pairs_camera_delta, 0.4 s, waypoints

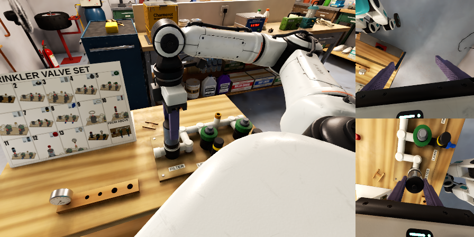R -20 32 493, 1 74 67, 31 63 -71, 49. L -494 275 -81, 0 74 67, -64 51 -57, 128. Base. Head -50 42. Camera 490, 0 -74 -67

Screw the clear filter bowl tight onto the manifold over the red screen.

R: position x=+0 y=+1 z=+2 rotation rx=+0.4 ry=+39.9 rz=+36.6 grip=-10 | L: position x=+0 y=+0 z=+0 | base forward=+0 left=+0 turn_left=+0.0 | head pan=+0.1 tilt=+0.0
